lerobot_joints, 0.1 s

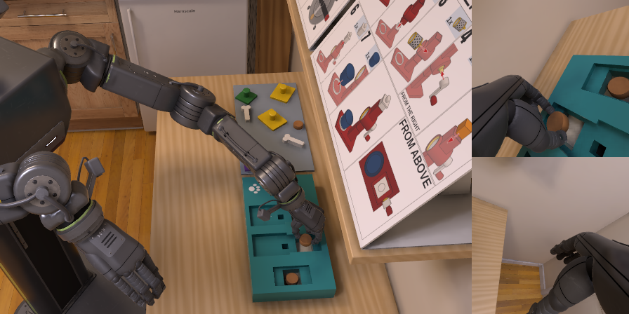R joints 140 40 -119 101 97 -68 57, 544 -166 414, 0 0 -100, 100 0 0, 81, tips 13 -10 103, 18 89 104, 3 90 105, -11 90 102, -24 88 86. L joints 57 28 -53 63 36 -61 34, 694 230 69, 0 0 -100, -100 -9 0, 15, tips 12 -20 104, 12 -58 106, 6 -36 61, -8 -34 55, -18 -33 49. Torso joints 806. Base. Camera 857 -400 1093, -32 57 -76, 87 49 0
{"right_j1.pos": 140.4, "right_j2.pos": 40.1, "right_j3.pos": -119.1, "right_j4.pos": 100.6, "right_j5.pos": 96.8, "right_j6.pos": -68.3, "right_j7.pos": 56.5, "right_grip.pos": 100, "right_thumb_x.pos": 12.6, "right_thumb_y.pos": -10.4, "right_thumb_z.pos": 103.3, "right_index_x.pos": 17.7, "right_index_y.pos": 89.0, "right_index_z.pos": 104.3, "right_middle_x.pos": 3.3, "right_middle_y.pos": 89.6, "right_middle_z.pos": 105.3, "right_ring_x.pos": -10.5, "right_ring_y.pos": 89.9, "right_ring_z.pos": 102.2, "right_little_x.pos": -23.7, "right_little_y.pos": 87.8, "right_little_z.pos": 85.8, "left_j1.pos": 57.3, "left_j2.pos": 27.9, "left_j3.pos": -53.0, "left_j4.pos": 62.8, "left_j5.pos": 35.6, "left_j6.pos": -61.2, "left_j7.pos": 34.2, "left_grip.pos": 18, "left_thumb_x.pos": 12.4, "left_thumb_y.pos": -19.7, "left_thumb_z.pos": 104.5, "left_index_x.pos": 12.4, "left_index_y.pos": -58.0, "left_index_z.pos": 105.8, "left_middle_x.pos": 5.6, "left_middle_y.pos": -36.3, "left_middle_z.pos": 60.8, "left_ring_x.pos": -8.0, "left_ring_y.pos": -34.1, "left_ring_z.pos": 54.8, "left_little_x.pos": -18.1, "left_little_y.pos": -33.2, "left_little_z.pos": 48.9, "t1.pos": 806.4, "forward.pos": 0.0, "left.pos": 0.0, "turn_left.pos": 0.0}

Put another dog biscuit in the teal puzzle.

{"right_j1.pos": 140.4, "right_j2.pos": 40.1, "right_j3.pos": -119.1, "right_j4.pos": 100.6, "right_j5.pos": 96.8, "right_j6.pos": -68.3, "right_j7.pos": 56.5, "right_grip.pos": 100, "right_thumb_x.pos": 12.5, "right_thumb_y.pos": -10.3, "right_thumb_z.pos": 103.3, "right_index_x.pos": 17.8, "right_index_y.pos": 89.0, "right_index_z.pos": 104.3, "right_middle_x.pos": 3.3, "right_middle_y.pos": 89.6, "right_middle_z.pos": 105.3, "right_ring_x.pos": -10.6, "right_ring_y.pos": 89.9, "right_ring_z.pos": 102.2, "right_little_x.pos": -23.7, "right_little_y.pos": 87.8, "right_little_z.pos": 85.8, "left_j1.pos": 57.0, "left_j2.pos": 27.6, "left_j3.pos": -53.1, "left_j4.pos": 62.1, "left_j5.pos": 35.4, "left_j6.pos": -60.4, "left_j7.pos": 34.2, "left_grip.pos": 16, "left_thumb_x.pos": 12.4, "left_thumb_y.pos": -20.7, "left_thumb_z.pos": 104.3, "left_index_x.pos": 12.6, "left_index_y.pos": -55.8, "left_index_z.pos": 105.3, "left_middle_x.pos": 5.6, "left_middle_y.pos": -36.4, "left_middle_z.pos": 61.0, "left_ring_x.pos": -8.0, "left_ring_y.pos": -34.1, "left_ring_z.pos": 54.5, "left_little_x.pos": -17.9, "left_little_y.pos": -33.2, "left_little_z.pos": 48.3, "t1.pos": 806.4, "forward.pos": -0.1, "left.pos": 0.1, "turn_left.pos": 0.0}
